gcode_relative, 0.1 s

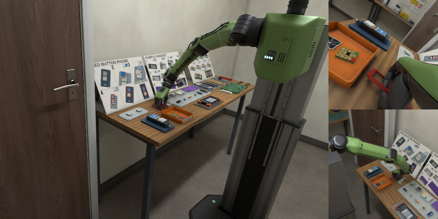R 52 -609 -1, -1 6 -100, 100 10 0, 0, tips 17 39 106, 20 53 108, 7 44 69, -10 41 61. Base. Camera 1046 276 584, -69 -60 -40, -68 72 10

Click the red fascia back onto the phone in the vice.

G91 G1 X-1.2 Y0.5 Z-0.3 A-0.3 B1.0 C0.0 S12.8
M100 (thumb) -0.1 -0.8 -1.2
M100 (index) -1.2 2.5 -0.3
M100 (middle) 0.0 -0.1 1.4
M100 (ring) 0.0 -0.2 1.3
